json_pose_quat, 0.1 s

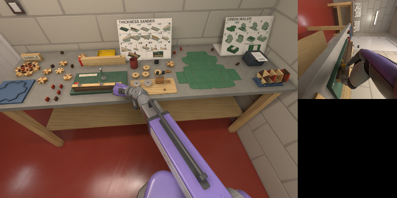R 510 566 60, 66 41 -63, -40 90 17, 12, tips 15 26 122, 15 69 123, 6 36 87, -9 32 78, -18 32 70. Base. Camera 26 197 730, 57 20 -80, 33 -94 0
{"arm": {"position": [0.510, 0.566, 0.060], "rotation": [0.396, -0.153, 0.891, 0.162], "gripper": 0.012, "thumb": [0.015, 0.026, 0.122], "index": [0.015, 0.069, 0.123], "middle": [0.006, 0.036, 0.087], "ring": [-0.009, 0.032, 0.078], "little": [-0.018, 0.032, 0.070]}, "base": [0.000, 0.000, 0.000]}

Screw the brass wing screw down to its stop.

{"arm": {"position": [0.514, 0.561, 0.045], "rotation": [0.368, -0.102, 0.886, 0.264], "gripper": 0.011, "index": [0.015, 0.068, 0.122], "ring": [-0.009, 0.031, 0.078], "little": [-0.018, 0.032, 0.071]}}
